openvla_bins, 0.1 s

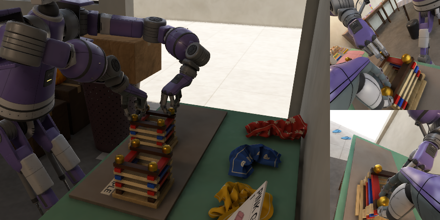R -108 23 1206, -1 92 39, 79 -23 56, 17, tips 15 31 124, 25 63 125, 6 63 125, -10 42 56. L 24 1 1260, -1 92 39, 80 -23 56, 17, tips 17 -31 124, 24 -63 125, 6 -63 125, -10 -42 56. Base. Camera 634, 1 -92 -39

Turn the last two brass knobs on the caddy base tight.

128 128 128 128 161 142 6 128 128 128 128 128 128 128 128 128 128 128 128 128 128 128 128 162 142 6 128 128 128 128 128 128 128 128 128 128 128 128 128 128 128
